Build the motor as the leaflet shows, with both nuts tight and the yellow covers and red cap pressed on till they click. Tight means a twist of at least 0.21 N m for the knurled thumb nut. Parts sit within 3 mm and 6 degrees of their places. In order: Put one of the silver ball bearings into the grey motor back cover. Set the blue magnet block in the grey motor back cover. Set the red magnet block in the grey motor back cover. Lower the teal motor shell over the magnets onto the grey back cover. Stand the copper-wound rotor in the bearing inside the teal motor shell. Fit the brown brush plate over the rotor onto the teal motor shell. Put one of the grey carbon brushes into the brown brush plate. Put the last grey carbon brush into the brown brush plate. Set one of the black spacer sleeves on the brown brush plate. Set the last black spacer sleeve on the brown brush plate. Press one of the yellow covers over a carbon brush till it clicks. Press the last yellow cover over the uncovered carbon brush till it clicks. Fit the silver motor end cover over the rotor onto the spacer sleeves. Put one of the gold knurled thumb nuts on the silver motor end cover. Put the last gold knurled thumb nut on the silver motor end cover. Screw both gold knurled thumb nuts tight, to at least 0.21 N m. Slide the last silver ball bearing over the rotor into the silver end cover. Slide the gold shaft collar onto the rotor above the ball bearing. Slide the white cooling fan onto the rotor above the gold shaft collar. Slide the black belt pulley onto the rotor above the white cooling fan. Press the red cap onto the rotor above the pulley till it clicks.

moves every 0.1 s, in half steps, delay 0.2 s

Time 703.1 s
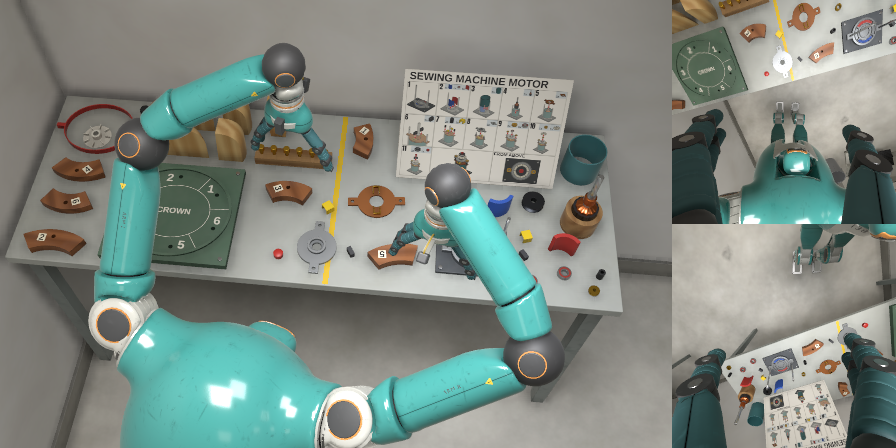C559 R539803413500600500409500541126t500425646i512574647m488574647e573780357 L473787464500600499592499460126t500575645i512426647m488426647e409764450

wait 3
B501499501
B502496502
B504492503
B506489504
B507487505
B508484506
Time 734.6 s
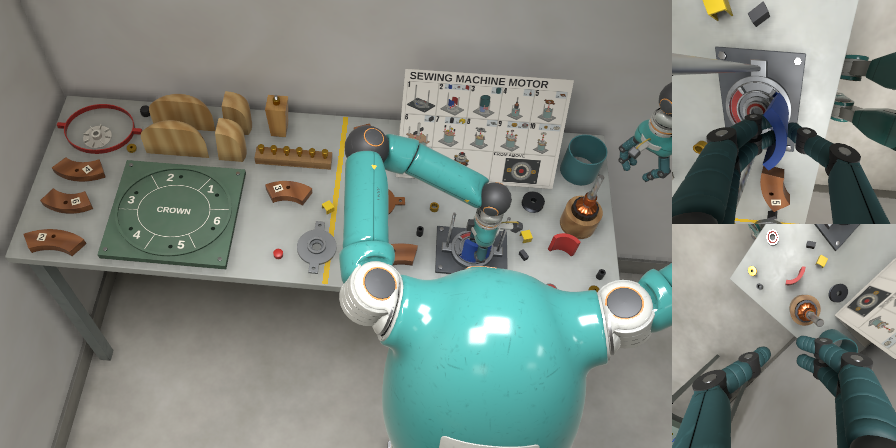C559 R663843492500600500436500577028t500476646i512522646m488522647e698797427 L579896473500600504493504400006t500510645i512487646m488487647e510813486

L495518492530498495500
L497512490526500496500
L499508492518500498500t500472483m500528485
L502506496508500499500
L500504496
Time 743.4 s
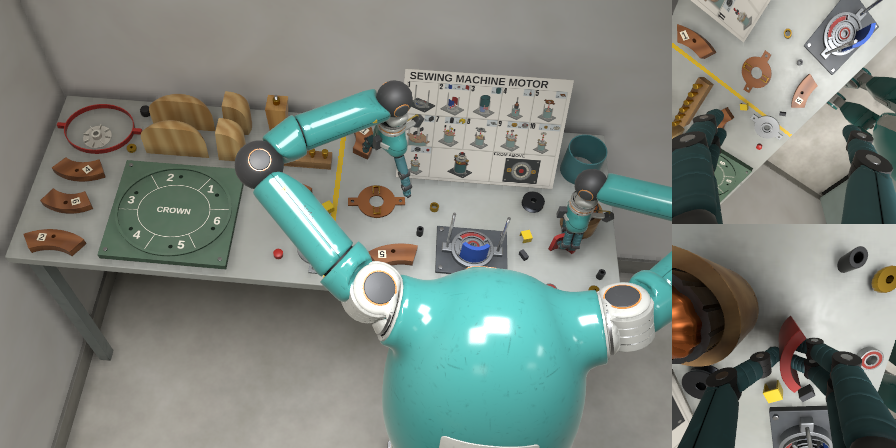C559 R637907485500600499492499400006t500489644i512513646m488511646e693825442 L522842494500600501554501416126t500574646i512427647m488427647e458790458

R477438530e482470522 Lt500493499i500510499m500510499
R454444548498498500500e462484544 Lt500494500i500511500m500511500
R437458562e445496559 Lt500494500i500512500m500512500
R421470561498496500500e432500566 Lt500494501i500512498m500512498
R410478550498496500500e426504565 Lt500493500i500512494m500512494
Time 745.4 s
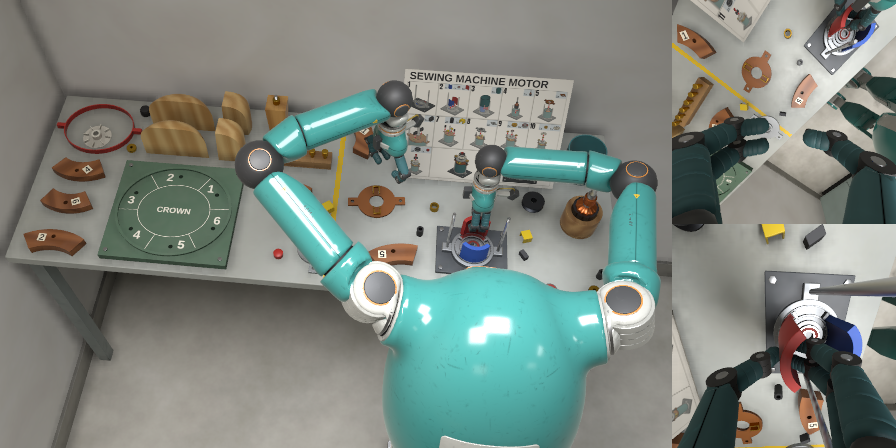C559 R580897492499600495499495400006t500489644i512513646m488511646e650826472 L522842494500600501554501416032t500526630i512477630m488478630e458790458

R502506504486500501500
R503512508474502500500
R501512512470502503500
R499510512474500502500
R501510508482500502500
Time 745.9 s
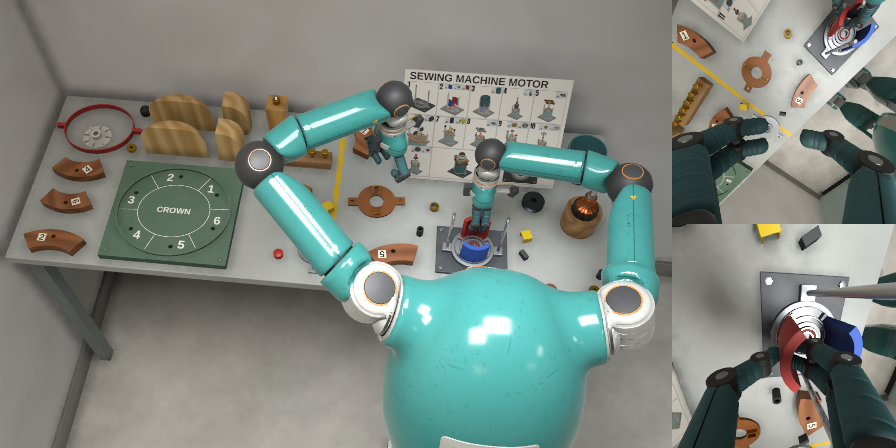C559 R581898493499598483498483402006t500489644i512513646m488511646e649828472 L522842494500600501554501416030t500524630i512477630m488477630e458790458

R500506502492500501500
R500502504
R500500504
R500500504502500500500t500529483i500474487m500474486
R500500502506500499500
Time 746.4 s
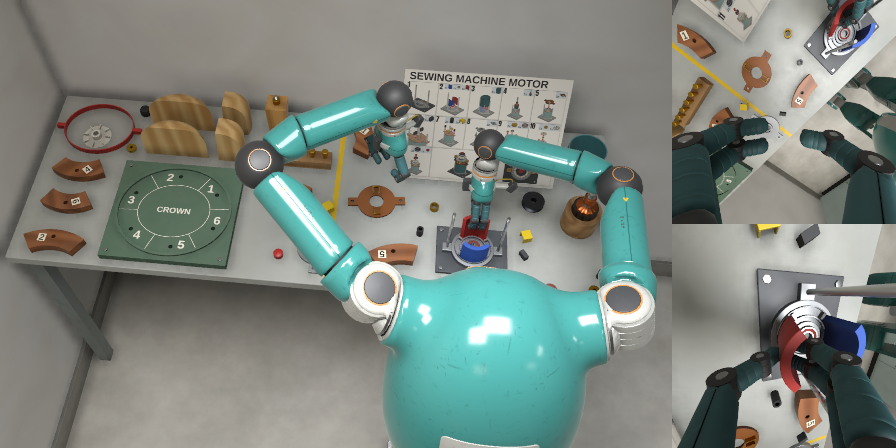C559 R581900494497596472499472404006t500489644i512513646m488511646e645832472 L522842494500600501554501416030t500524630i512477630m488477630e458790458

R500498498514500499500
R499498494520500498500
R501500490524500498500
R499500488524500498500
R499502490518500498500e510486499
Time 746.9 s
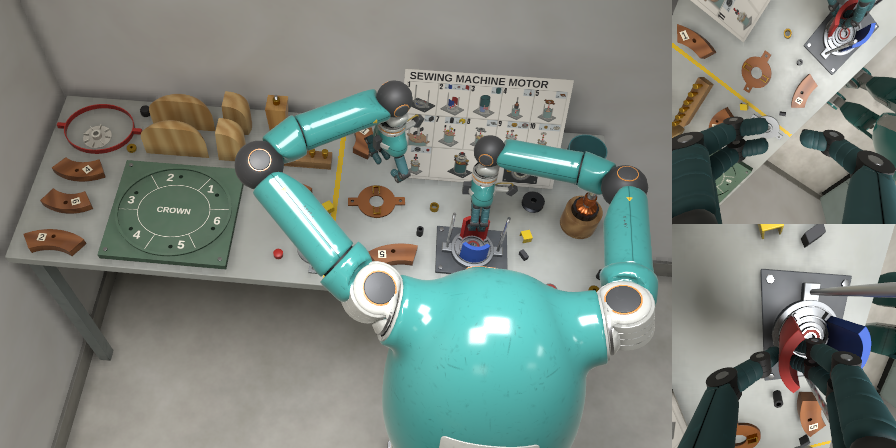C559 R581901494498598482498482402006t500489645i512513646m488511646e647831472 L522842494500600501554501416030t500524630i512477630m488477630e458790458

R499504492510500499500e504490500
R499504494504500500500
hold
hold
hold
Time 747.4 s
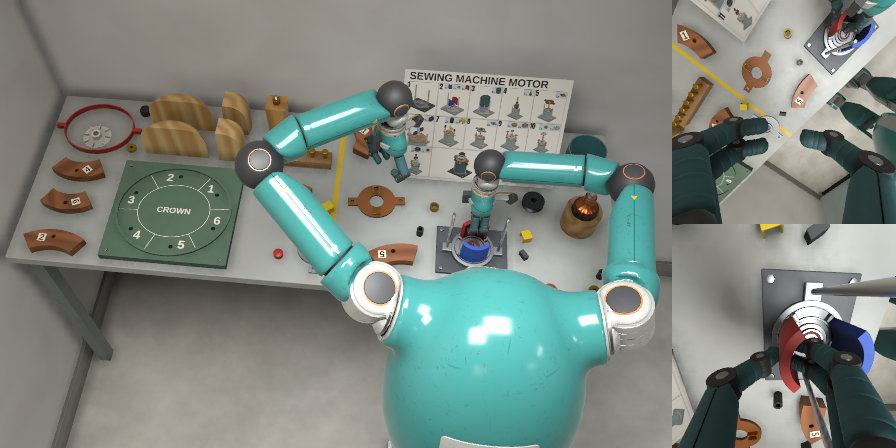C559 R580901491500600494498494400006t500489645i512513646m488511646e650828472 L522842494500600501554501416030t500524630i512477630m488477630e458790458

R500498500
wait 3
R500500500t500525486i500478489m500478489
R502502502t500511495i500490496m500490496
Rt500499500i500501500m500501500
R502500500t500498500i500502500m500502500
R500488500t500497500i500503500m500503500
R500470500t500500499i500500499m500500499
R500448504t500498500i500503500m500503500
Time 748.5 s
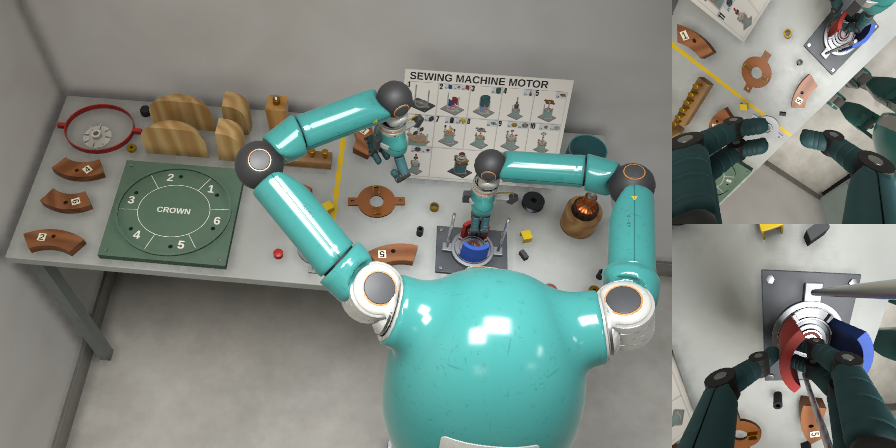C559 R581901491500600494498494400011t500486645i512515647m488513647e650828471 L522842494500600501554501416030t500524630i512477630m488477630e458790458

R505434512500502500500t500488500i500511500m500512500
R517430533500508500500t500479501i500521500m500520500
R531432555502512498500t500474501i500526500m500526500
R545438570502514498500t500472500i500527500m500528500
R555446573502516500500t500472500i500527500m500528500e514468495
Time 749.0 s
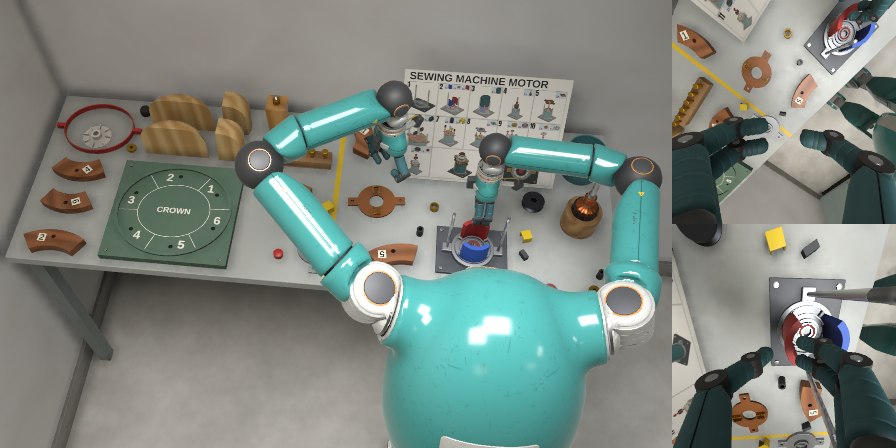C559 R583885497499600494494494400040t500471645i512529647m488527647e652819471 L522842494500600501554501416030t500524630i512477630m488477630e458790458

R563452571502518500500t500477500i500525500m500526500e517470492
R570456566502520500500t500484500
R576458561502522500500t500489499i500508499
R581460557502522498500
R587462546502522498500t500497500
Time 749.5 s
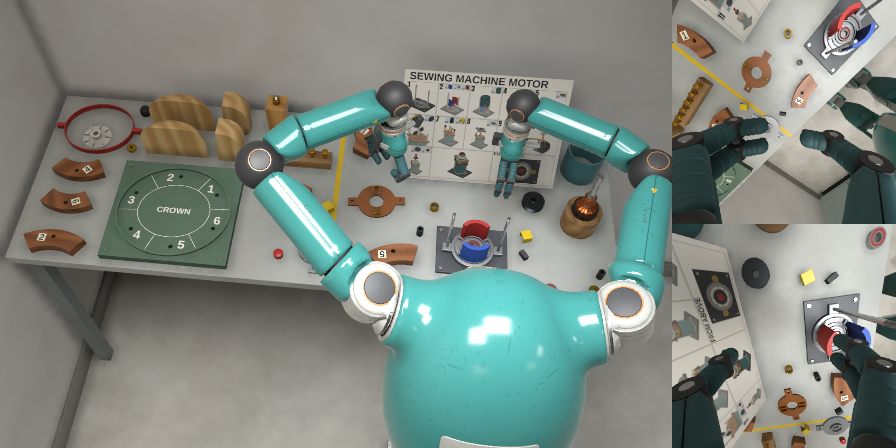C559 R598873514499600495480495402109t500438646i512564647m488563647e656813469 L522842494500600501554501416030t500524630i512477630m488477630e458790458

R592464540504522500500t500501500
R597464531504522500500t500501500e536480481
R598468523502522498500e534480479
R600468513502520498500e538482476
R601470505502520500500e544486472
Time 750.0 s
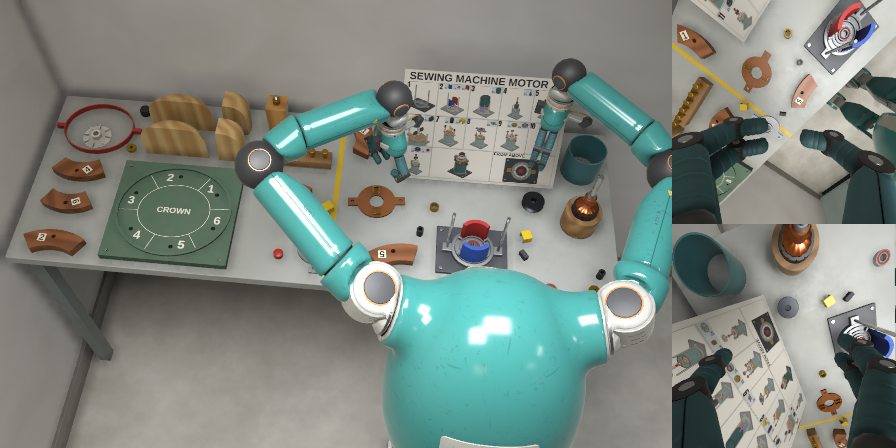C559 R625861527499600498458498409116t500433646i512566646m488566647e666808464 L522842494500600501554501416030t500524630i512477630m488477630e458790458

R592474498502516500500e541488470
R582478493502514500500
R559486491502510500500
R539492490500506498500
R518496494
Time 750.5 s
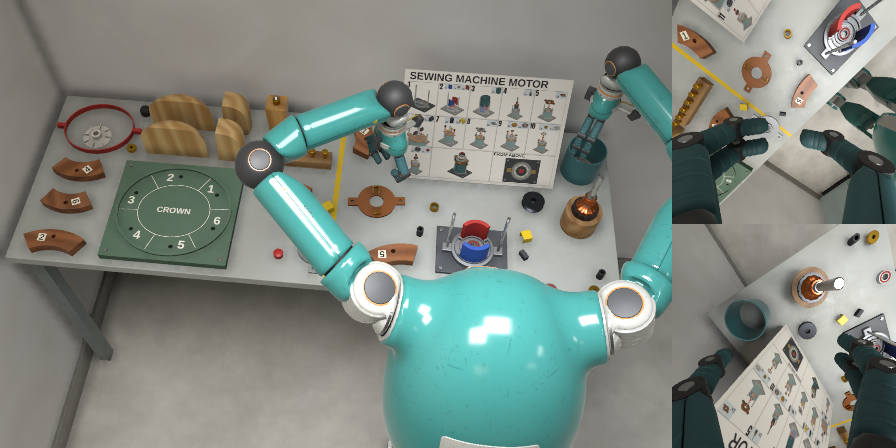C559 R650854527499600500444499417116t500433646i512566646m488566647e676805457 L522842494500600501554501416030t500524630i512477630m488477630e458790458

R504498500
hold
hold
B501500500
B509499499
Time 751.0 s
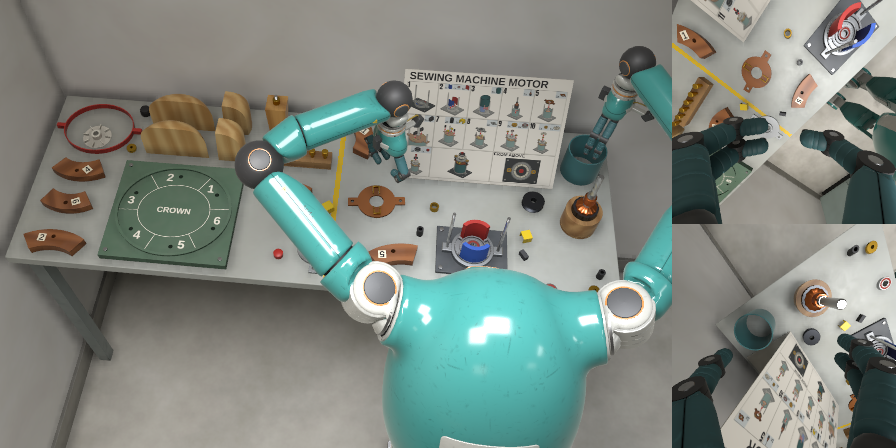C559 R654853526500600499442499418116t500433646i512566646m488566647e677805456 L522842494500600501554501416030t500524630i512477630m488477630e458790458

B522497496
B531496495
B529496496
L500502504498500500500 B516498498
hold
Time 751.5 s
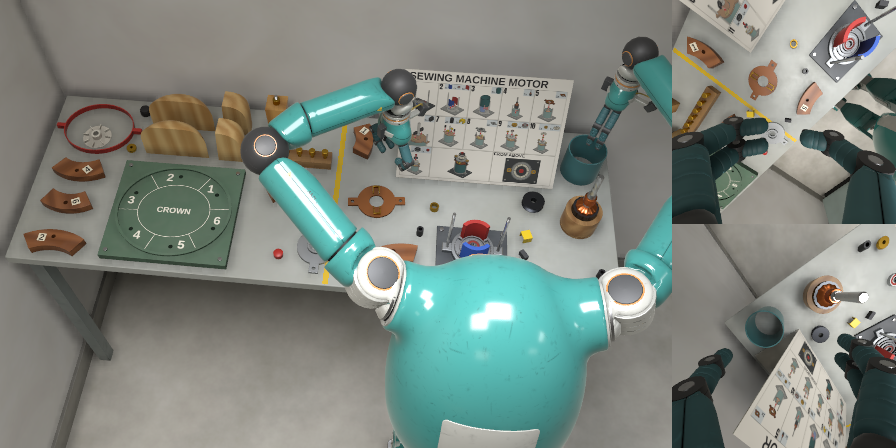C559 R657854535500600499442499419116t500433646i512566646m488566647e680805463 L526842505500600501553501415030t500524630i512477630m488477630e460790466

hold
hold
hold
hold
hold
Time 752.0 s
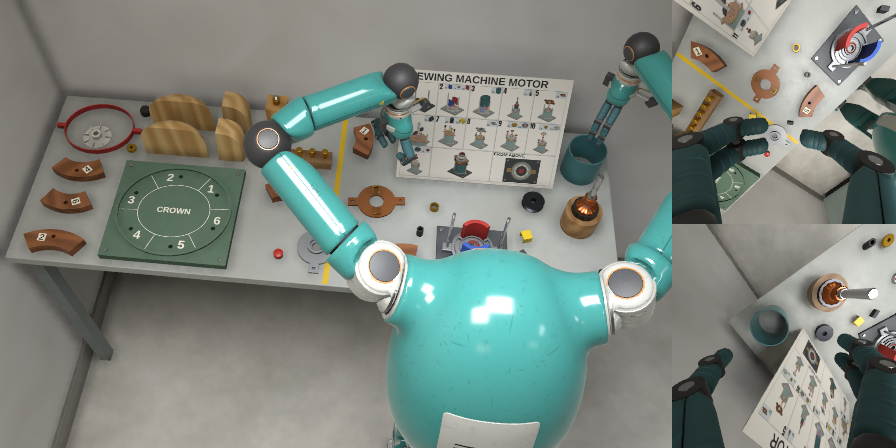C559 R658853536500600500441500419116t500433646i512566646m488566647e681804466 L526842506500600501553501415030t500524630i512477630m488477630e462790470

hold
hold
hold
R501518508
R504538516
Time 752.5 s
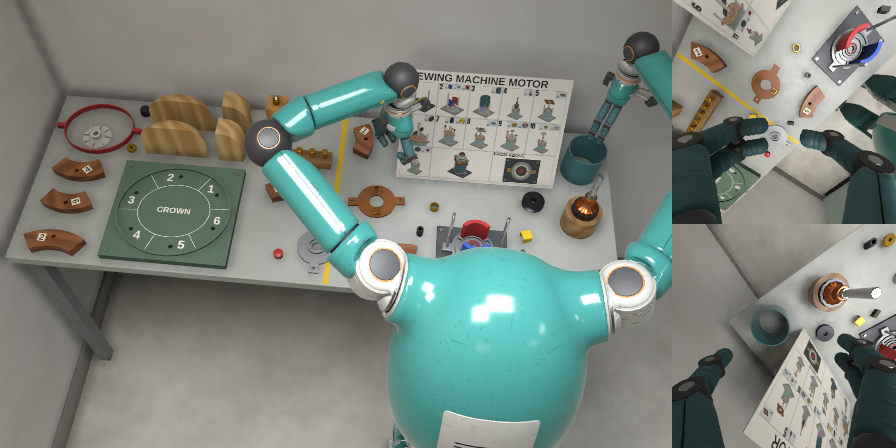C559 R658853536500600499441499419116t500433646i512566646m488566647e681805466 L526842507500600501553501415030t500524630i512477630m488477630e462790471

R504562524
R505578530
R507586531
R505588530
R504582524
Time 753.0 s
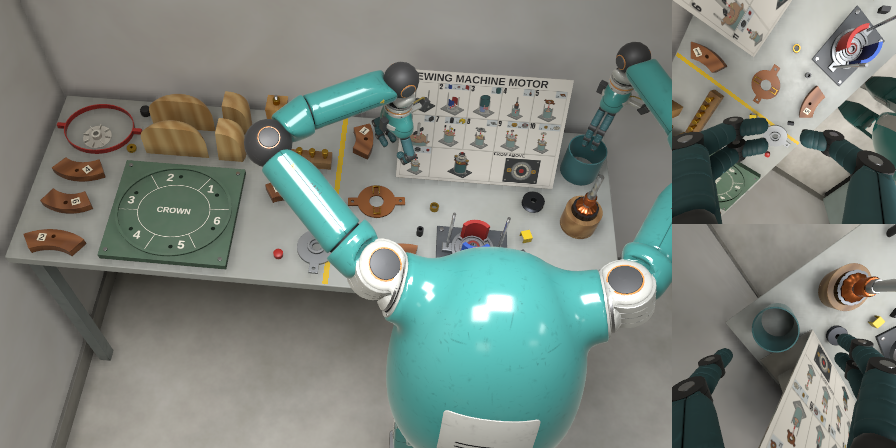C559 R659871543500600499441499419116t500433646i512566646m488566647e677814471 L526842507500600500553501415030t500524630i512477630m488477630e462790471

R502574516e485532510
R501554508502500500500
R502534502
R502516500
hold
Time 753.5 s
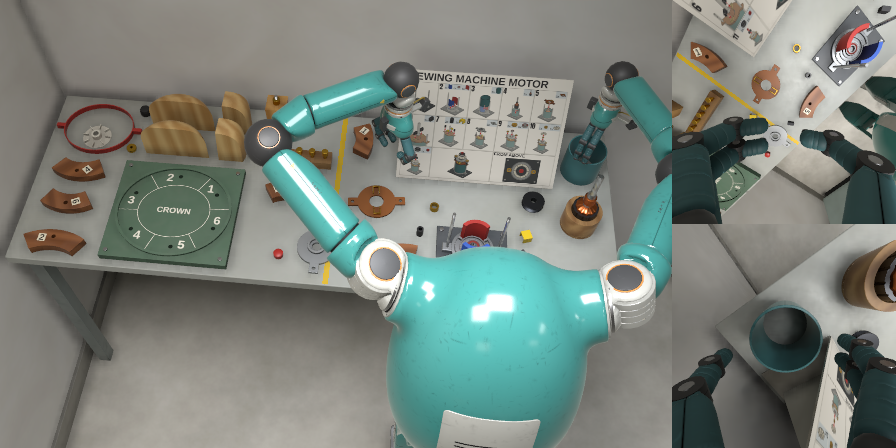C559 R660888546500600500441499419116t500433646i512566646m488566647e673822474 L526842507500600501553501415030t500524630i512477630m488477630e462790471

L500500500
hold
R500500500
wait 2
R498512498
R496526498500498500500
R498536498
R500536500
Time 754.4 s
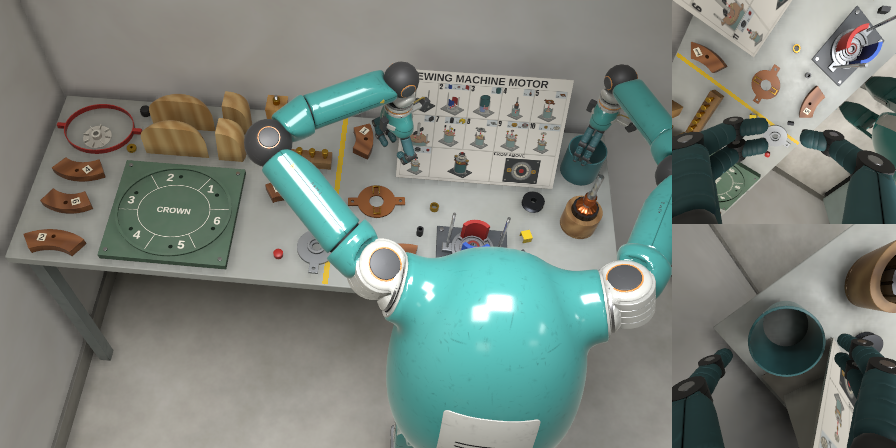C559 R660890546500600500442500419116t500433646i512566646m488566647e673824474 L526842507500600501553501415030t500524630i512477630m488477630e462790471

R500532500
R500528500
R498516500
hold
R500500500
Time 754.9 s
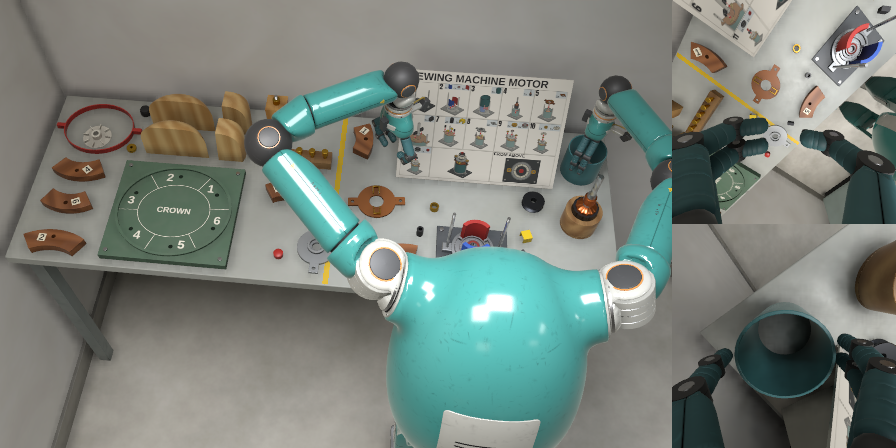C559 R660898546500600500442499418116t500433646i512566646m488566647e673828474 L526842507500600500553501415030t500524630i512477630m488477630e462790471

hold
Rt500504500i500495500m500497500
Rt500505500m500496500
Ri500495500
Rt500503500i500495500m500496500
Ri500495500m500496499
Rt500502500i500495500
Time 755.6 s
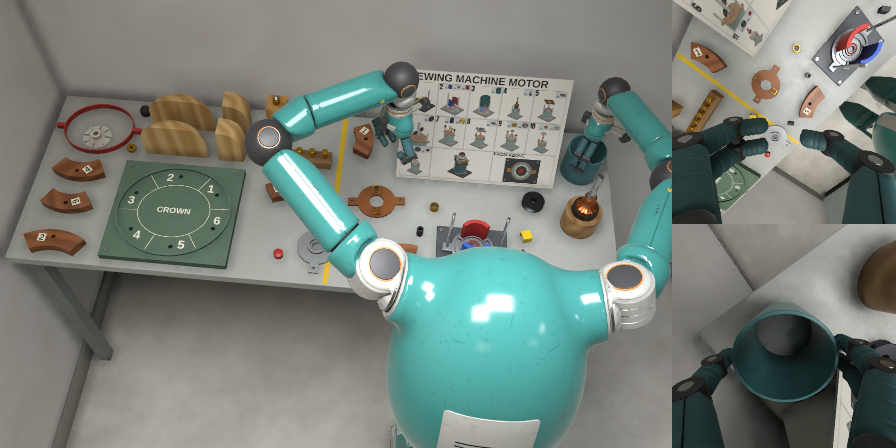C559 R659899546500600500442500418103t500439646i512558646m488559647e673828474 L526842507500600501553501415030t500524630i512477630m488477630e462790471

Rt500503500i500495500m500496500
Rt500503500i500499500m500495500
Rt500503500m500494500
Rt500503500m500499500
Rt500502500m500501500
Rt500512501i500488501m500488501
Rt500526499i500477500m500476500
Rt500537496i500468499m500467498
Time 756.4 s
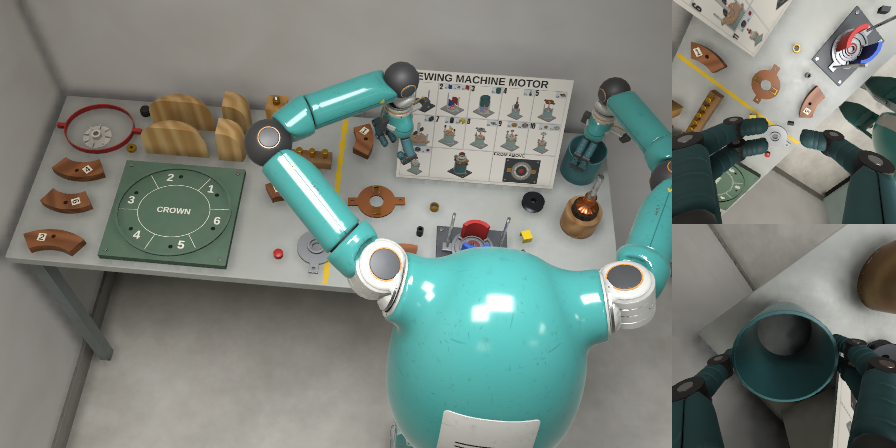C559 R659899546500600500442500418094t500445646i512555646m488555647e673828474 L526842507500600501553501415030t500524630i512477630m488477630e462790471

hold
Rt500538495i500468498m500467498
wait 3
R500490500
R500480500
R500468500
R498460500
R498444500
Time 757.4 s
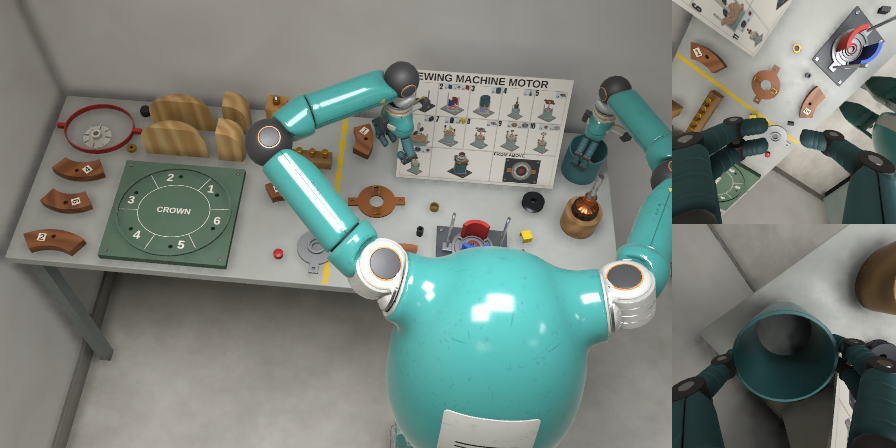C559 R660897546500600499442499418092t500445646i512555647m488554647e673828474 L526842507500600500553501415030t500524630i512477630m488477630e462790471

R500428500
R500410500e502452498
R498398498e498446498
R496390496e498444498
R489394491e498448496
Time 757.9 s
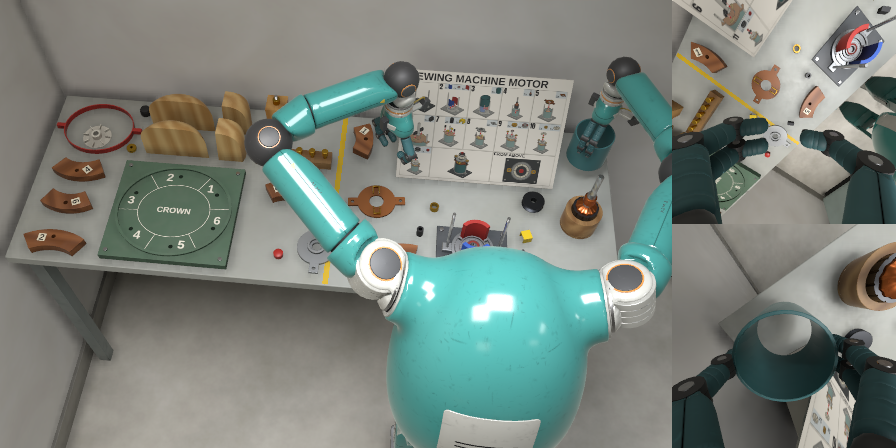C559 R659879546500600500442500418092t500445646i512555647m488554647e674820473 L526842507500600500553501415030t500524630i512477630m488477630e462790471

R473404477e505454489
R454412461e512456483
R436434446e518464478
R427452439e516474482
R423466436e513482487
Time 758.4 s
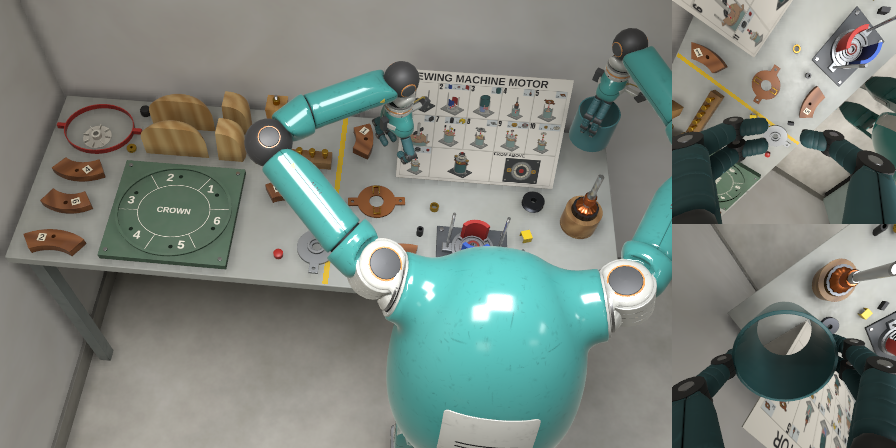C559 R652854540500600500442500418092t500445646i512554647m488554647e676806471 L526842507500600501553501415030t500524630i512477630m488477630e462789471

R421472436e507480489
R419478434e501482494
R417482432498502502500e496486498
R419488432e490488503
R419492432e484486506
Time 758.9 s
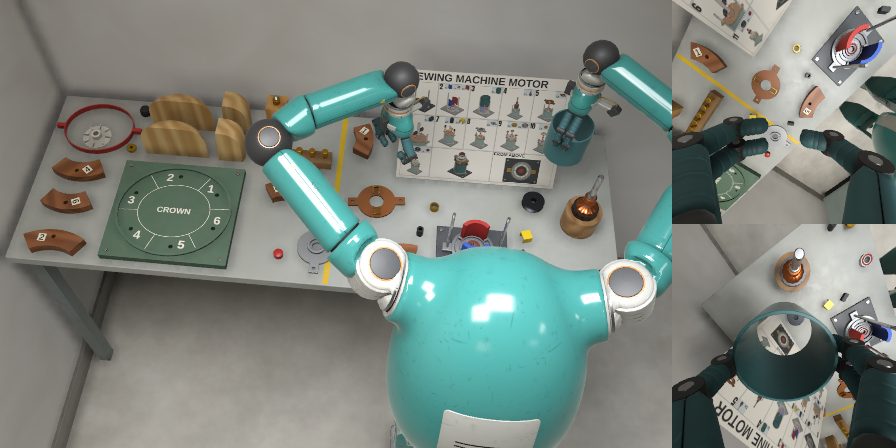C559 R628846521500600500442500419092t500445646i512555647m488554647e678800467 L526842507500600500553501415030t500524630i512477630m488477630e462790471

R419496432e479488510
R417496434e473488515
R417498432e470490517
R419502432e460490520
R419502432e454486521
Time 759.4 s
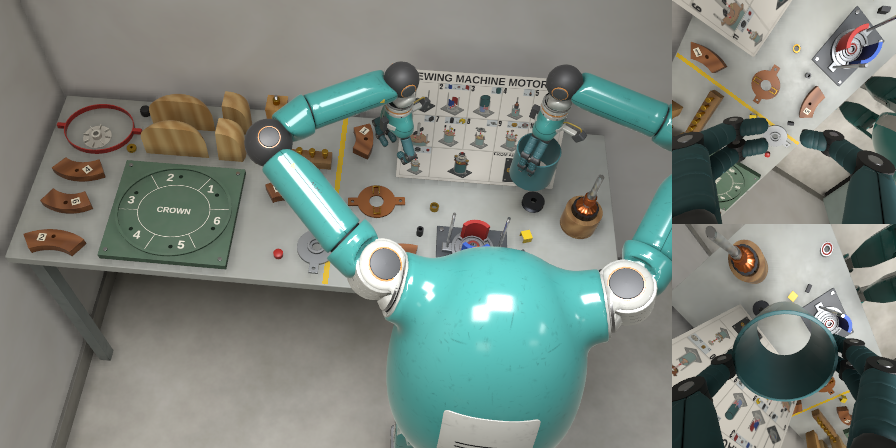C559 R605846502500600500441500419092t500445646i512555647m488554647e672797470 L526842507500600500553500415030t500524630i512477630m488477630e462790471

R421508434e448490523
R423512438e444494524
R430512443e446492520
R449522457e459502516
R473530477e475512513
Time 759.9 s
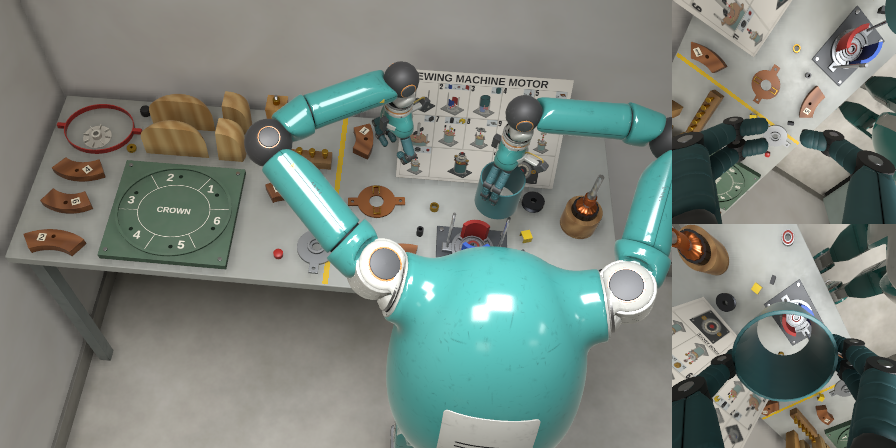C559 R586849487500600500441500419092t500445646i512555647m488554647e661795475 L526842507500600501553501415030t500524630i512477630m488477630e462790471

R489546491e491524511
R498564498e497534510
R500568500e501536510
R500558500500500500500e499532508
R502542500e499524506
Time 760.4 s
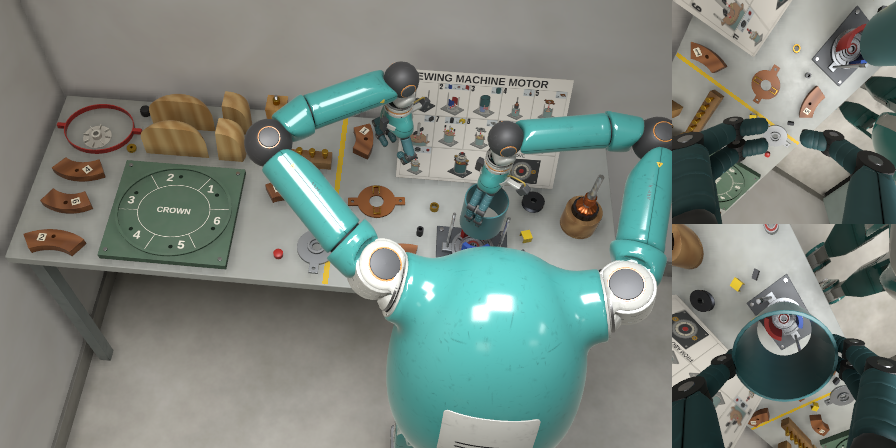C559 R580864482499600500441499419092t500445646i512555647m488554647e655802480 L526842507500600501553501415030t500524630i512477630m488477630e462790471

R500524500e500514502
R500518500e500510502
R500514500e500508500
R500508500e500506500
Re500498500
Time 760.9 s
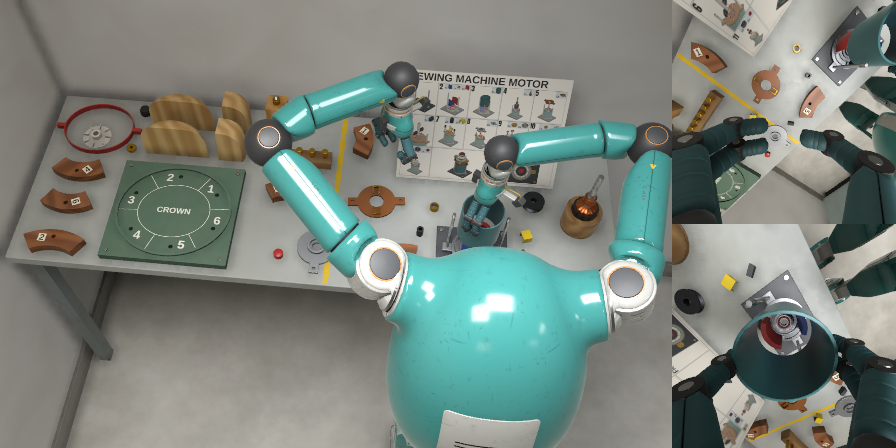C559 R580873482500600499441499419092t500445646i512554647m488554647e655806481 L526842507500600500553501415030t500524630i512477630m488477630e462790471

hold
hold
R500492500
hold
hold
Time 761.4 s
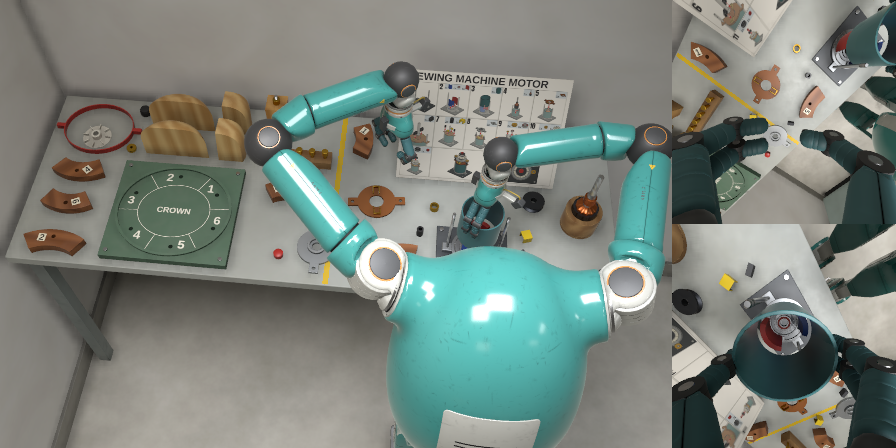C559 R580874482499600499441499419092t500445646i512554647m488554647e655807481 L526842507500600501553501415030t500524630i512477630m488477630e462790471

R500504500
R500514500500498500500
R500526500
R500534500
R500538500
R500536500
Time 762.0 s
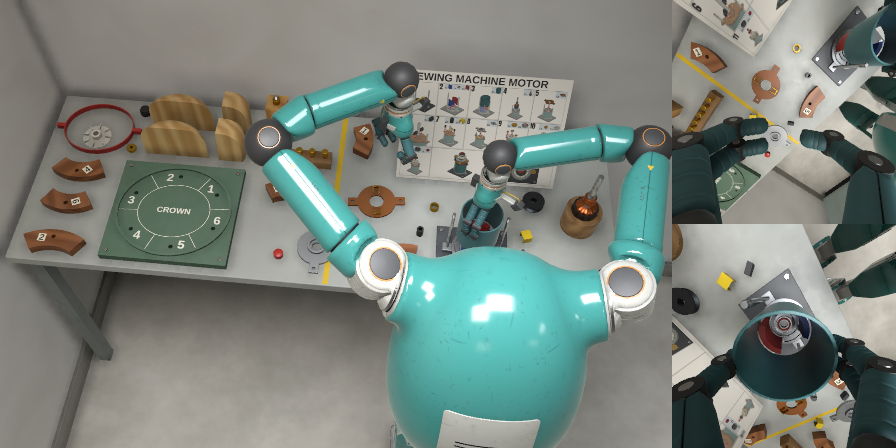C559 R580878482499600499442499418092t500445646i512554647m488554647e654811481 L526842507500600500553501415030t500524630i512477630m488477630e462790471

R500530498
R500524498
R500518500
R500514500500500498500
R498508500498500496500
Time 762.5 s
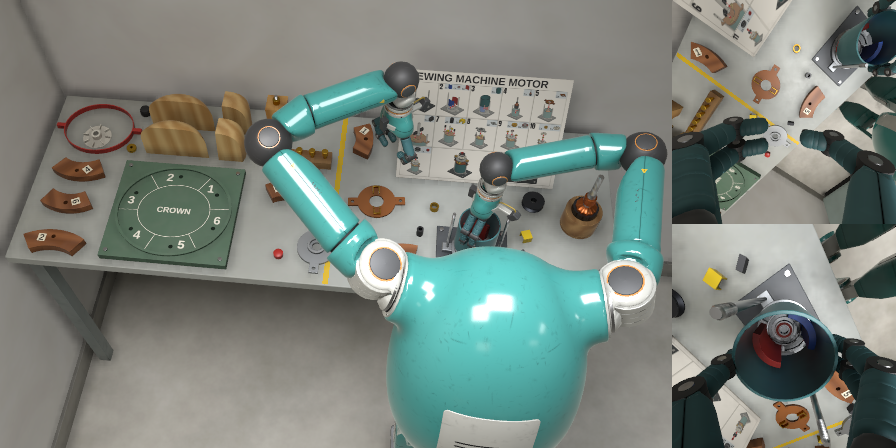C559 R580888482499600499442499418092t500445646i512554647m488554647e654816482 L526842507500600500553501415030t500524630i512477630m488477630e462790471

R498504502498500496500
R498502502
R496500500
R496498500
R496498502e494494501
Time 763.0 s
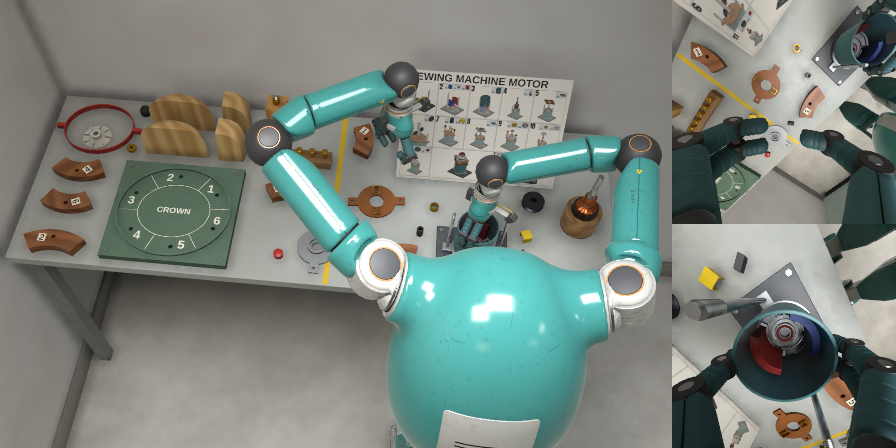C559 R580891482502600498442499418092t500445646i512554647m488554647e652818483 L526842507500600500553501415030t500524630i512477630m488477630e462790471

R500496500502500502500e502494498
R504498498502500504500e510498497
R506502497502500504500e512502497
R506506495e508504499
R502502498502500502500e504500500
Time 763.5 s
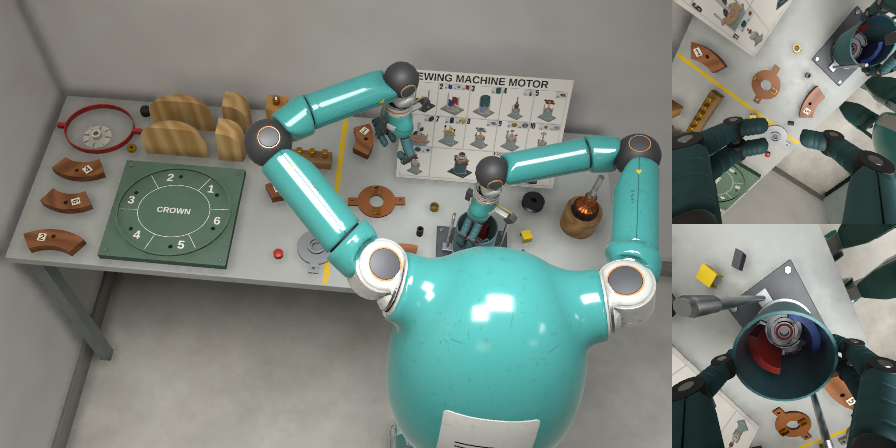C559 R580891482500600499442499418092t500445646i512555647m488554647e652817483 L526842507500600501553501415030t500524630i512477630m488477630e462790471

Re502498500
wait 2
R500504500t500529498i500476499m500475499
Rt500510501i500492501m500492501
R500504500t500499500i500501500m500501500
R500502500t500498500i500502500m500502500
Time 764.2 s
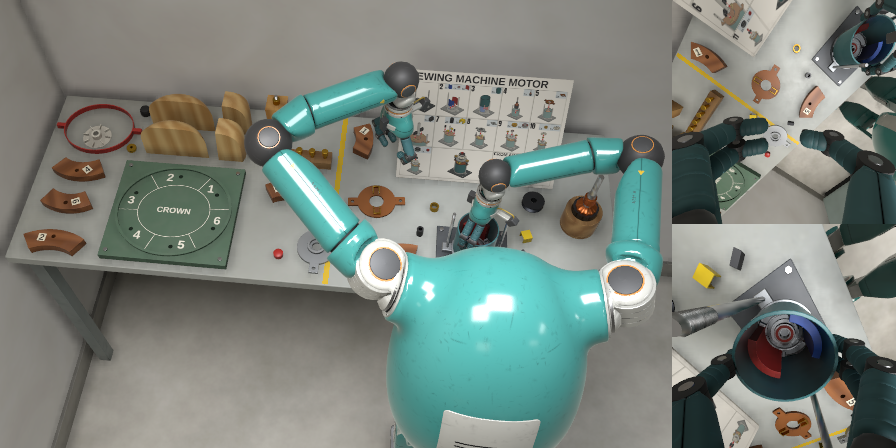C559 R580893482499600500442499418093t500445646i512555646m488555647e654818482 L526842507500600501553501415030t500524630i512477630m488477630e462790471

R500488500t500497500i500503500m500503500
R500470500t500508501i500495501m500495501
R504448502t500524500i500483501m500483501
R510434503t500537496i500472500m500472500
R525434507t500539493i500469498m500468498
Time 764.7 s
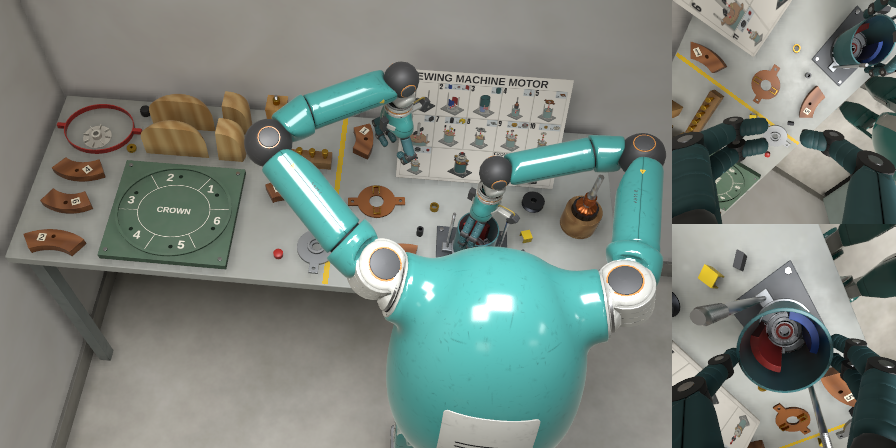C559 R580888482499600500442500418095t500444646i512556647m488556647e654816482 L526842507500600500553501415030t500524630i512477630m488477630e462790471

R539444512t500527492i500476496m500476496
R550454513t500528488i500470491m500470491
R543466512t500488505i500502501m500502501
R523484508
Rt500478508e502490496
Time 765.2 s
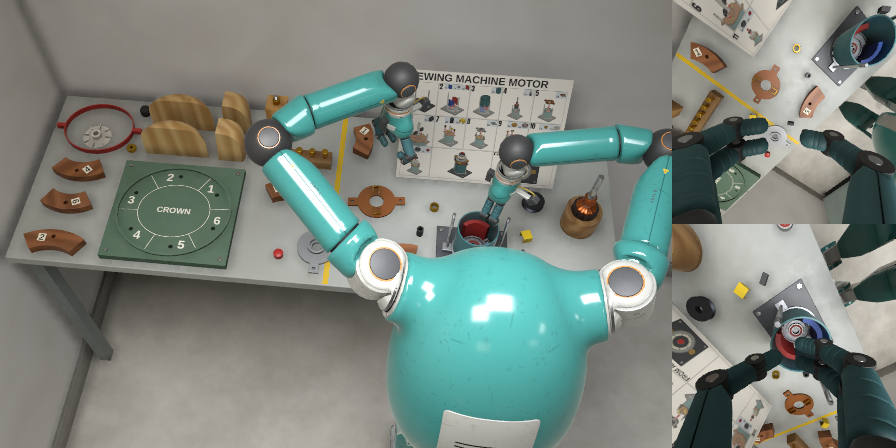C559 R590872485499600500442500418006t500492638i512515642m488514642e665807477 L526842507500600500553501415030t500524630i512477630m488477630e462790471

hold
R498500500
hold
hold
R515498505 L500500500
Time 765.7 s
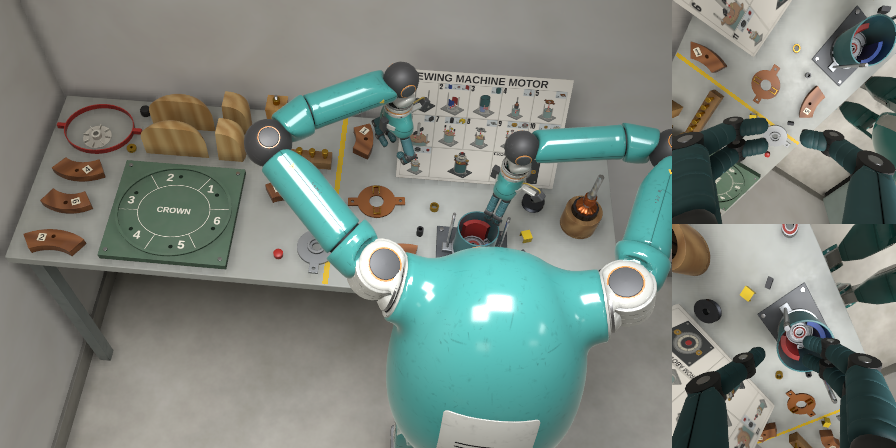C559 R591872485499600500442500418041t500470645i512529646m488528646e665806476 L526842507500600500553500415030t500524630i512477630m488477630e462790471

R531494509
R543492512
R548490515
R550492515
R550492515
